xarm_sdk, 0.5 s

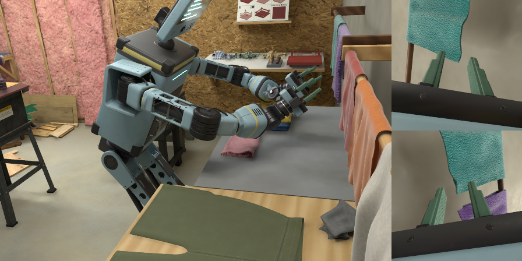R 717 -28 1105, 77 29 57, -59 -2 80, 35. L 714 172 1102, 79 -23 57, 59 3 -81, 37. Base. Camera 762 -1466 1512, -32 87 -38, 94 32 -7
right.set_servo_cartesian([717.3, -27.7, 1105.2, 54.6, 9.2, 104.5])
right.set_gripper_position(273)
left.set_servo_cartesian([714.0, 171.6, 1102.4, -54.8, 9.1, -100.1])
left.set_gripper_position(284)
base.move(0.0, 0.0, 0.0)

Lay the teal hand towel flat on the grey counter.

right.set_servo_cartesian([727.3, -24.7, 1112.1, 48.8, 10.4, 103.6])
left.set_servo_cartesian([722.5, 170.0, 1109.4, -49.2, 10.1, -98.5])
